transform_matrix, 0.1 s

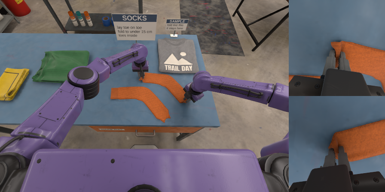R 438 -256 854, 4 2 -100, 86 51 5, 11. L 610 19 854, 0 -5 -100, -4 -100 5, 12. Base. Head 0 63. Camera 112 0 1537, 45 0 -89, 0 -100 0
right matrix: -0.507 0.861 0.042 0.438 0.862 0.507 0.023 -0.256 -0.001 0.048 -0.999 0.854; gripper: 0.011
left matrix: 0.999 -0.038 -0.001 0.610 -0.038 -0.998 -0.051 0.019 0.001 0.051 -0.999 0.854; gripper: 0.012
base: 0.000 0.000 0.000
head: 0.000 1.100

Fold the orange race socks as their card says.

right matrix: -0.507 0.861 0.041 0.443 0.862 0.506 0.023 -0.254 -0.001 0.047 -0.999 0.853; gripper: 0.008
left matrix: 0.999 -0.039 -0.002 0.610 -0.039 -0.998 -0.050 0.014 0.000 0.050 -0.999 0.853; gripper: 0.008
